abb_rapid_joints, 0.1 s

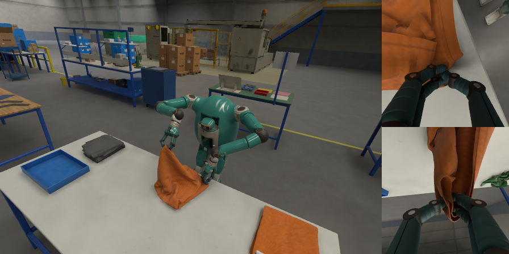R joints 97 40 -64 88 53 -78 -21, 654 -37 287, 70 8 -71, -4 100 7, 0, tips 0 -4 141, 12 6 144, -12 6 144. L joints 87 61 -93 102 79 -55 32, 497 190 20, 17 -11 -98, -84 51 -20, 0, tips 0 0 140, 12 -6 145, -12 1 142. Torso joints 471. Base. Camera 1376 554 909, -77 -45 -45, -52 85 5
T_ROB_R: MoveAbsJ [97.5,40.2,-63.5,87.6,52.8,-77.5,-21.4], vmax, fine, tool0;
T_ROB_R: g_MoveTo 0.0;
T_ROB_R: Set_thumb [0.0,-4.3,141.1];
T_ROB_R: Set_index [11.5,6.4,144.1];
T_ROB_R: Set_middle [-11.5,6.4,144.5];
T_ROB_L: MoveAbsJ [87.1,61.0,-92.8,101.9,79.1,-55.2,32.3], vmax, fine, tool0;
T_ROB_L: g_MoveTo 0.0;
T_ROB_L: Set_thumb [0.0,0.5,140.2];
T_ROB_L: Set_index [11.5,-6.2,144.9];
T_ROB_L: Set_middle [-11.5,0.9,142.0];
Set_torso [470.7];
Set_base [0.0,0.0,0.0];

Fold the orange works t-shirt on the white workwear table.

T_ROB_R: MoveAbsJ [97.4,40.2,-63.5,87.5,52.8,-77.4,-21.5], vmax, fine, tool0;
T_ROB_R: Set_thumb [0.0,15.4,129.0];
T_ROB_R: Set_index [11.5,-11.3,134.9];
T_ROB_R: Set_middle [-11.5,-12.4,134.5];
T_ROB_L: MoveAbsJ [87.7,61.8,-92.4,103.2,79.6,-56.0,32.6], vmax, fine, tool0;
T_ROB_L: Set_thumb [0.0,-17.5,128.2];
T_ROB_L: Set_index [11.5,13.8,133.9];
T_ROB_L: Set_middle [-11.5,12.6,135.3];
Set_base [0.1,0.0,0.0];
